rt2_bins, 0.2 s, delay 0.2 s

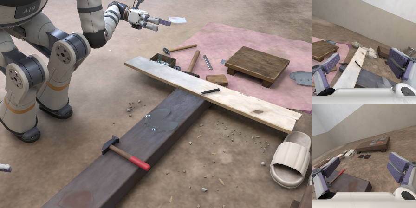R 457 -403 295, 84 54 -7, 48 -80 -35, 120. L 297 462 330, 98 16 -8, 18 -92 35, 120. Camera 988 -573 908, -45 64 -62, 81 58 0

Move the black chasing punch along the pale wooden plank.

0 128 128 128 128 128 128 0 141 127 118 158 143 99 40
